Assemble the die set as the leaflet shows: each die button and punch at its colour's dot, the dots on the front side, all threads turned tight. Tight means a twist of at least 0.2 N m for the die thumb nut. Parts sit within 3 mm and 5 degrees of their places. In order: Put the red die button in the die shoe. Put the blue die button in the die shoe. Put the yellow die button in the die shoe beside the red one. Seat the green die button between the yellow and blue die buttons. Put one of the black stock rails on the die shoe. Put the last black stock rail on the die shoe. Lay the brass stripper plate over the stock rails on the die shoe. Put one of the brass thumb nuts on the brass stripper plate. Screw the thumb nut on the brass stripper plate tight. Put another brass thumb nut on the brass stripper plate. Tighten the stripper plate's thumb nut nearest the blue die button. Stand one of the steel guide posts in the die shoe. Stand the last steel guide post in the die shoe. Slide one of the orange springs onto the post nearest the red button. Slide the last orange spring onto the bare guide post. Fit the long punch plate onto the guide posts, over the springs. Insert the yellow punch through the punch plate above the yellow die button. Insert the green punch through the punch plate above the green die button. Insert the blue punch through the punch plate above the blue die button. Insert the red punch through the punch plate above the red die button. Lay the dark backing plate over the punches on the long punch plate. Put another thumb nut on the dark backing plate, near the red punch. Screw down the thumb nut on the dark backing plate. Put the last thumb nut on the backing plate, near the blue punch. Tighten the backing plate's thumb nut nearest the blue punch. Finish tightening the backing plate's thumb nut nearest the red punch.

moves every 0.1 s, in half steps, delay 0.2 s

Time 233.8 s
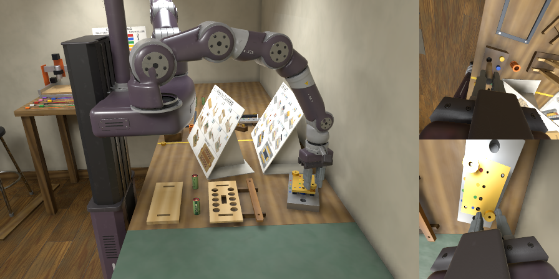C522 R579641484500600500590500543031e539528472 L443617649500600501599500511017e449499616

R497500497502476499500
hold
hold
R499498498500550500489
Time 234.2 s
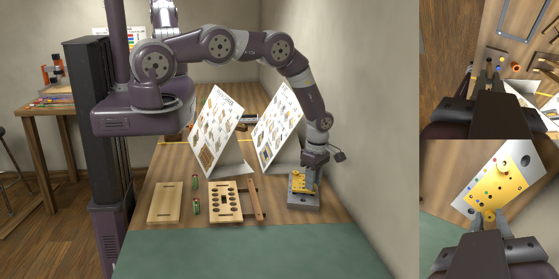C522 R579641484500600501573500568031e540528472 L443617649500600501599500511017e449499616

R499498498500596500500
R499498498500616500500
R497498497501616502500
R497498497501616502500
